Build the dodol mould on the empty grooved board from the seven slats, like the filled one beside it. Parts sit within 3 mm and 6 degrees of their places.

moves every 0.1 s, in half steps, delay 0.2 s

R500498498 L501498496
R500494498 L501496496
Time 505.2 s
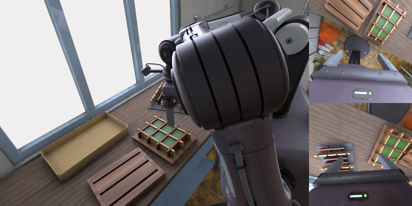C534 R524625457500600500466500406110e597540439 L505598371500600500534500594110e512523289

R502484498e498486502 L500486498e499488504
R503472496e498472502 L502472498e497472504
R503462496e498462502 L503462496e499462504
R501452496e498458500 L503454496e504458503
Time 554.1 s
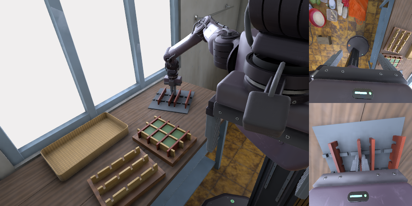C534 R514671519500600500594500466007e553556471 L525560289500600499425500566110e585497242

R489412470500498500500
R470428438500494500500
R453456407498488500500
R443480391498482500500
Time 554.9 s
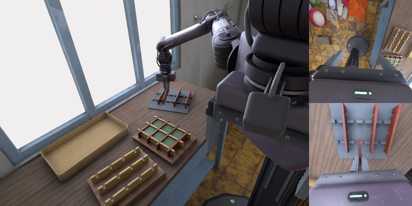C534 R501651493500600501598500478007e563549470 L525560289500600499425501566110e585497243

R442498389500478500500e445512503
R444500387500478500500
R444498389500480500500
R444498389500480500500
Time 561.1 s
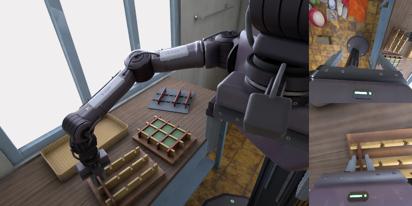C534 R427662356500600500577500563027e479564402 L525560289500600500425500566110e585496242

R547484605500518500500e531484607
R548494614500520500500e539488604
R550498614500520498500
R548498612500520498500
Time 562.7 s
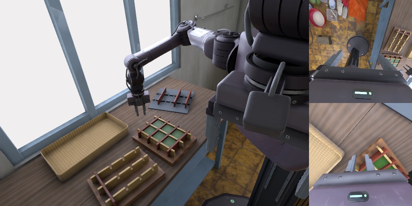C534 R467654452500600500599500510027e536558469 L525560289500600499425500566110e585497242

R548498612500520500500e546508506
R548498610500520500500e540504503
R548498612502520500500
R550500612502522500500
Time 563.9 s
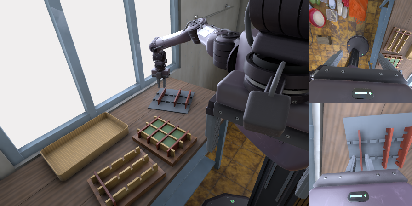C534 R496657521500600500594500467027e543558471 L525560289500600499425500566110e585497242

R504500501
hold
hold
hold
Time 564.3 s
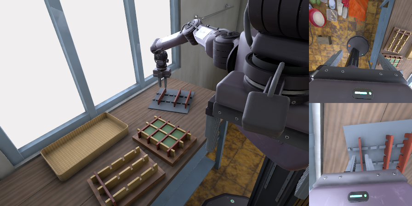C534 R497659525500600500594500466027e539558470 L525560289500600499425500566110e585497242

hold
R501496496
hold
hold
R503498496
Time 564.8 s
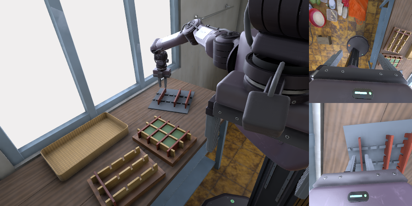C534 R497659525500600500594500466027e539558470 L525560289500600499425500566110e585497242

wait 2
R502518498
R502540498
R502548498
R502544498
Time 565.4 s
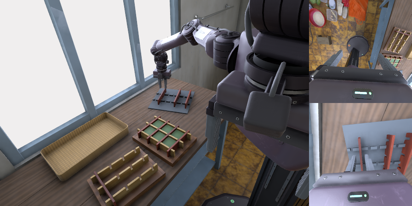C534 R497662525500600500594500466027e539558470 L525560289500600499425500566110e585497242

R502530498
R505514497
R505504497
hold
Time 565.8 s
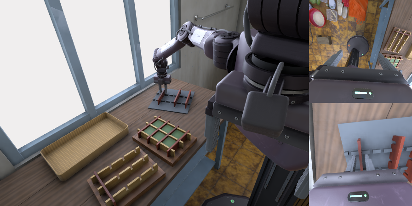C534 R497671525500600500594500466027e533560469 L525560289500600499425501566110e585497242

hold
R500496498500500500473
hold
hold
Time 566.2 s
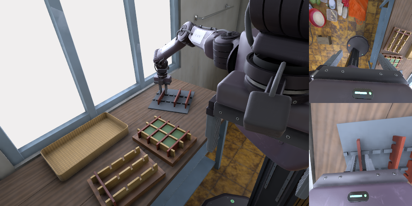C534 R497671525500600500594500466027e533560469 L525560289500600499425500566110e585497242

hold
hold
hold
hold
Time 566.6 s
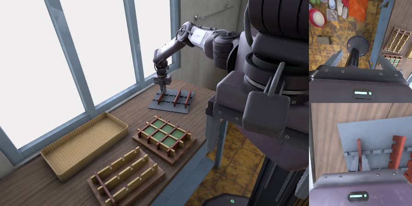C534 R497671525500600500594500466007e533560469 L525560289500600499425500566110e585497242

hold
R502478498
R501454496e522486504
R498426486e537478508
R495410471
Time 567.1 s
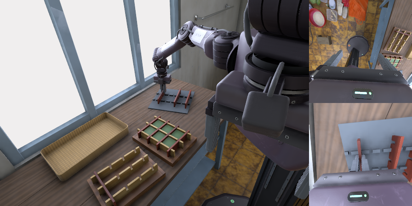C534 R497668525500600500594500466007e534560469 L525560289500600499425501566110e585497242

R479426434498494500500
R466454399498486500500
R459480384500482500500
R457494381500478500500
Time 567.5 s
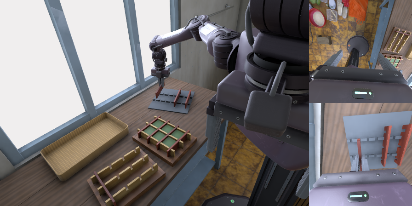C534 R494652514500600500595500469007e546554471 L525560289500600499425500566110e585497242

R457498381498476500500
R459500382498478500500
R459500380498478502500
R459498380500476502500e472514499
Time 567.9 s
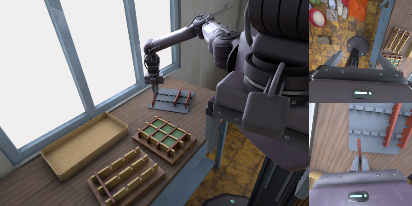C534 R484651488500600501599500486007e550553471 L525560289500600499425501566110e585497242

R459496382500476500500
R459498382498476500500
R459500382498476500500
R459498384500478500500
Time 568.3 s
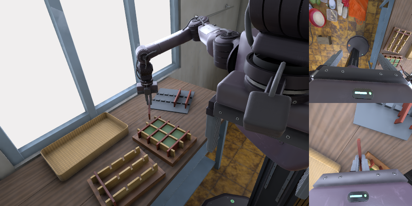C534 R474651462500600500600500504007e544555471 L525560289500600499425500566110e585497242

R459496382500478500500
R459498382500476500500
R459498382500476502500
R461498382498478502500e412508457
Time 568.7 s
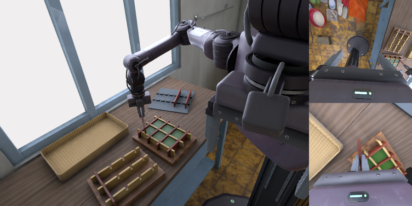C534 R465651436500600500598500522007e529557467 L525560289500600499425501566110e585497242

R459498384498478500500
R457496383500476500500
R461498382500476500500
R461498382500478502500e422504422
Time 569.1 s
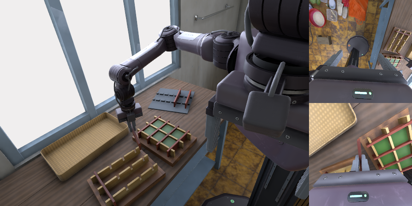C534 R455651410500600500592500539007e510559458 L525560289500600499425500566110e585497242

R461498382500478502500e424498410
R461500384500476500500e428482399
R465504395500478500500e440472399
R468506413500484502500e456482411
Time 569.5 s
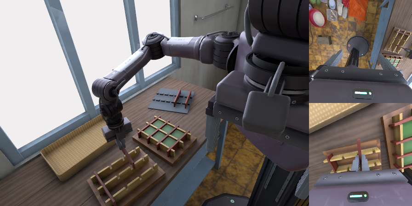C534 R446651383500600500584500555007e492560440 L525560289500600499425501566110e585497242

R479508442500492502500
R489508468
R498506488
hold
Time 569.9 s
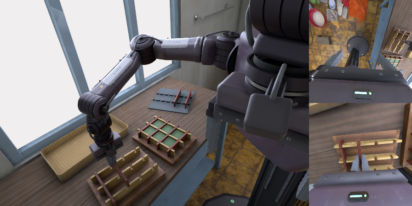C534 R440654366500600501578500563007e482557420 L525560289500600500425500566110e585497242

hold
hold
hold
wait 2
R504498503
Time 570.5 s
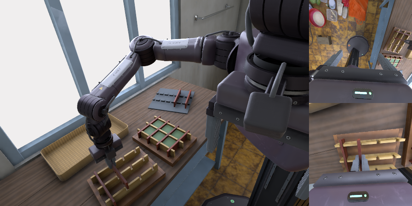C534 R440654366500600500578500563007e482557420 L525560289500600500425500566110e585497242

hold
R502498502
hold
hold
R502508500
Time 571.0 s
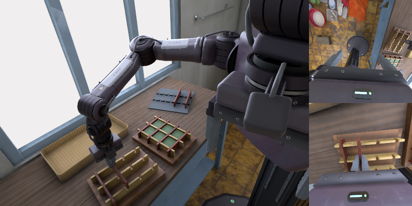C534 R440654366500600500578500563007e482557420 L525560289500600499425500566110e585497242

R502516500500498500500
R502518498
R502518498
R502522500
